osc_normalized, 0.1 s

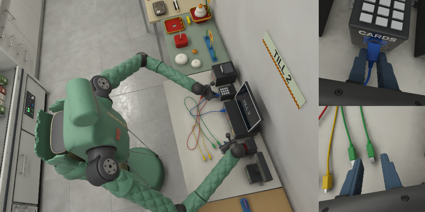R 762 -117 919, -17 50 -85, 95 32 0, 29. L 829 272 894, 66 0 -75, 0 -100 0, 18. Base. Camera 479 -551 2468, -5 47 -88, 97 -17 -15

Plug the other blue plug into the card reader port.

[0.000, 0.000, 0.000, 0.000, 0.000, 0.000, 0.48, 0.017, 0.001, 0.000, 0.000, 0.000, 0.000, 1.00, 0.000, 0.000, 0.000]
